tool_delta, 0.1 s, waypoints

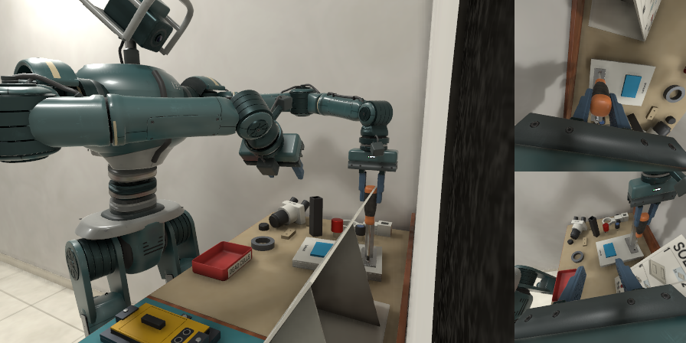R 58 123 650, 33 59 74, 91 -1 -41, 54. L 285 212 759, 0 100 1, -88 0 47, 29. Base. Camera 418, 0 18 98, 100 2 0

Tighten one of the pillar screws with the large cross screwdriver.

R500501499500501500500 L500501502501501554473 B500501500
